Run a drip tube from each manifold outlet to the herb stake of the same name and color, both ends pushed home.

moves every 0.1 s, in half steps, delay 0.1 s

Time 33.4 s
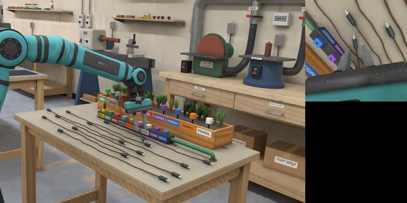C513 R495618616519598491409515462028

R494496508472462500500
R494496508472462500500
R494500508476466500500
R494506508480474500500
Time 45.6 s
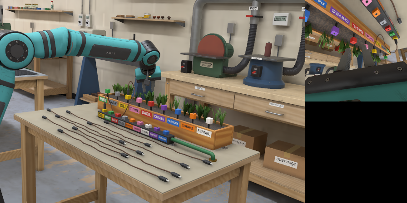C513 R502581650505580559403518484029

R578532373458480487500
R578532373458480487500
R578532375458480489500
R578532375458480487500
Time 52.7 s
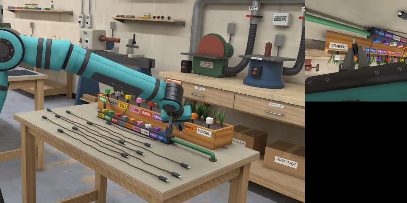C513 R534604590527564572404517521013

R445498573542526507500
R449502577540524508500
R459506583532520506500
R471512588524514504500
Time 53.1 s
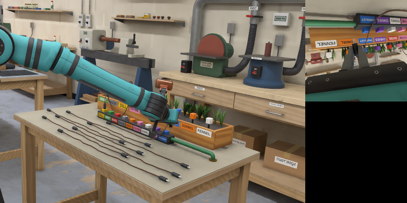C513 R525604602535546581407506537013

R487514578
R499514560
R504508534
hold
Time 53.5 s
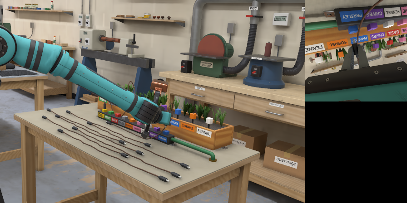C513 R522606615540539583410500543013

hold
hold
hold
hold
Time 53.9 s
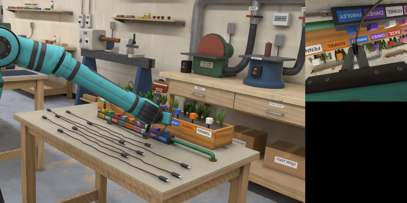C513 R523607617540538583410500543013

hold
hold
hold
hold
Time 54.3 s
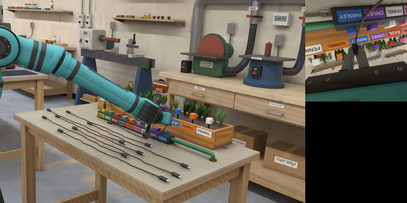C513 R523607617540538583410500543013

hold
hold
hold
hold
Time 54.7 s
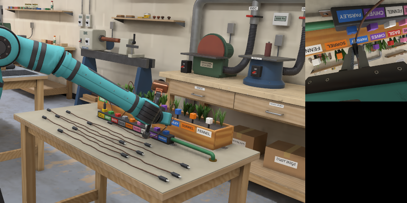C513 R523607617540538583410500543013

hold
hold
hold
hold
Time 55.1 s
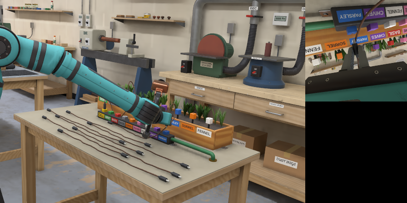C513 R523607617540538583410500543013

hold
hold
hold
hold
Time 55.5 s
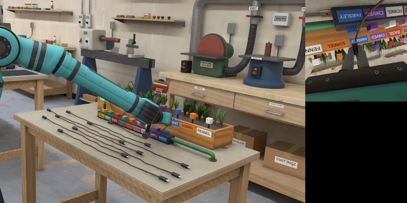C513 R523607617540538583410500543013

hold
hold
hold
hold
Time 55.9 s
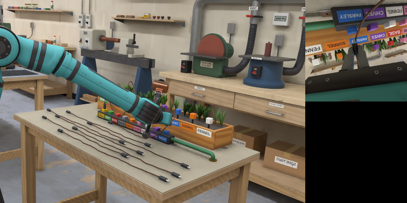C513 R523607617540538583410500543013

hold
hold
hold
hold
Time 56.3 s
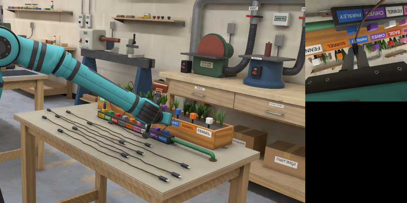C513 R523607617540538583410500543013

hold
hold
hold
hold
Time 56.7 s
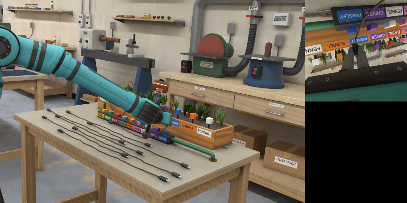C513 R523607617540538583410500543013

R502498496
R506498494500502500500
R506504494
R502510496
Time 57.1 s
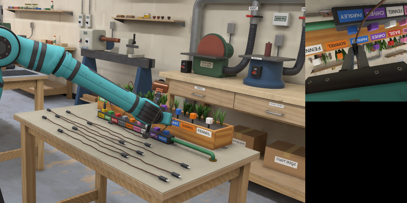C513 R523607617540538583410500543013

R498512498
R498510500
R496506502
R494502504
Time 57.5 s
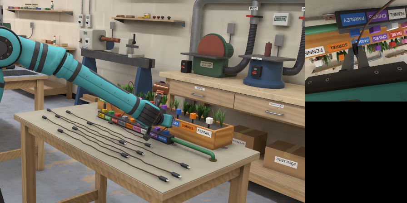C513 R524609616540538583410500544013

R492500504
R492498504
hold
R496496502
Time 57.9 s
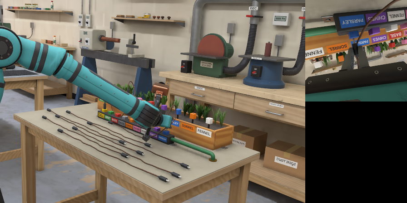C513 R523610617540538583410500544013

hold
hold
hold
R496498500500498498500
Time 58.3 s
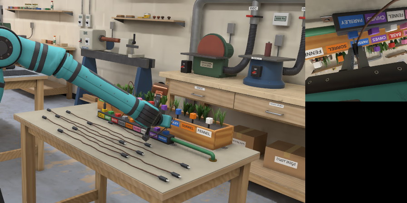C513 R523610617540538583410500544013

hold
R498500500
R498506498
R498512498
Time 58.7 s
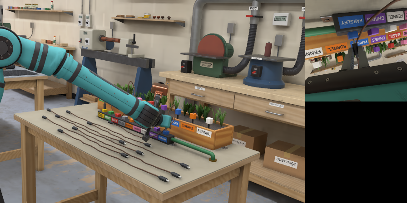C513 R523610617540538583410501543013

R498518498
R498520500
R498522500
R498524500
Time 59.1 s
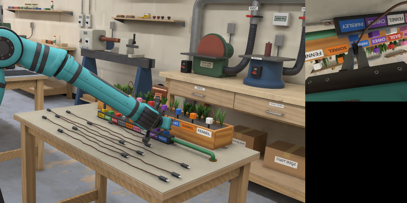C513 R523612617540537584410501543013

R498522500
R498516500
R498508500
R498502500
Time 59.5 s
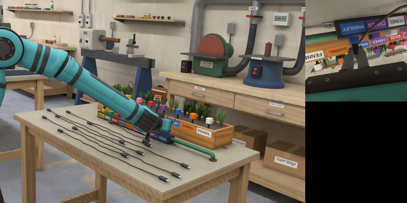C513 R523613617540536584410500543013

R498498500
R498496500
R498494500
hold
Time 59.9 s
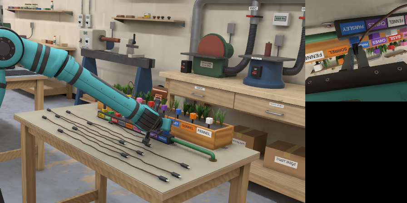C513 R523613617540538584410500543013

hold
R498494500500500500511
hold
hold
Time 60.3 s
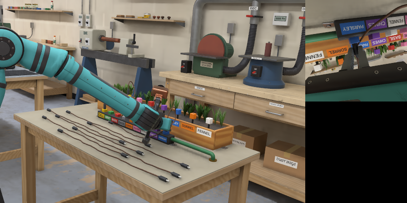C513 R523613617540538583410500543016

hold
R496496496
R488490480
R478478462498502500500
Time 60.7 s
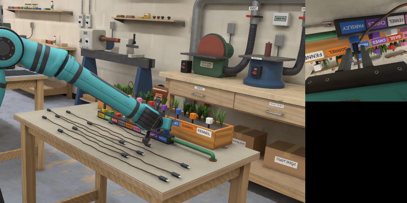C513 R523613617540538583410500543024

R465456448490502504500
R457436449482502510500
R462426466472502518500
R468426488464504522512
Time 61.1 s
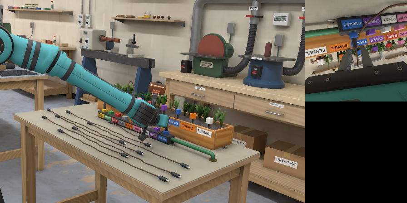C513 R518607610539542582410500544024

R474436510460506524500
R474442524458506525500
R468452536456506525500
R467460544456506525500
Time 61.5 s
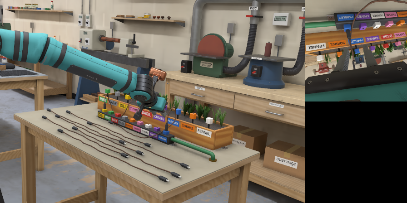C513 R513597610534563570411497546036

R461466552456508525500
R455470559458510525500
R449472567458510525500
R443476575458510525500
